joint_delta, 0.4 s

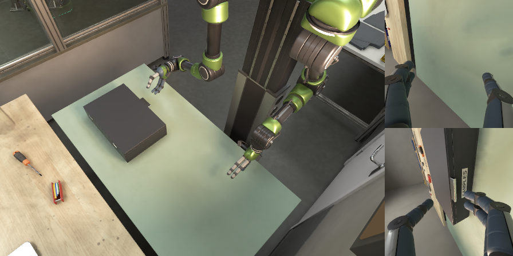R joints 96 -12 78 97 -108 73, 280 -439 996, 88 17 -45, -45 0 -89, 59, tips 0 -39 146, 12 37 147, -12 37 147. L joints 3 -42 123 0 -79 -3, 285 225 977, 67 0 -74, -74 0 -67, 126, tips 0 75 145, 12 -74 146, -12 -74 146. Torso joints 841. Base. Camera 801 423 2084, -39 -39 -83, -74 68 3

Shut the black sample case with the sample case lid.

R522485654449511633520t500488500i500512500m500512500 Li500500500m500500500 B500500500
